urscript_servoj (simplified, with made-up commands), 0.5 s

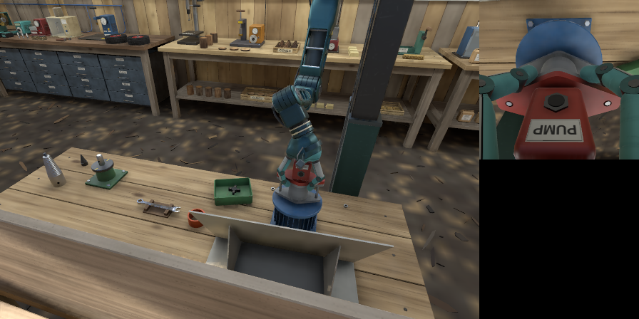R joints -85 17 92 37 -91 119, 51 423 192, -1 0 -100, 89 -46 0, 67, tips 0 -37 151, 31 18 151, -45 26 152. Torso joints 833. Base. Camera 3 1066 692, 29 -78 -56, -94 -34 -1
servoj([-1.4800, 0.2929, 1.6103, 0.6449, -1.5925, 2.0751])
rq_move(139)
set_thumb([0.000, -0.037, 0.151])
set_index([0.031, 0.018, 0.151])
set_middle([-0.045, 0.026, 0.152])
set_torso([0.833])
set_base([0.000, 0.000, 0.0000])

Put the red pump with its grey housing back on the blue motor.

servoj([-1.4792, 0.2850, 1.6127, 0.6430, -1.5892, 2.0767])
rq_move(166)
set_thumb([-0.001, -0.018, 0.145])
set_index([-0.005, 0.013, 0.137])
set_middle([0.005, 0.000, 0.128])
set_base([0.000, 0.000, -0.0003])
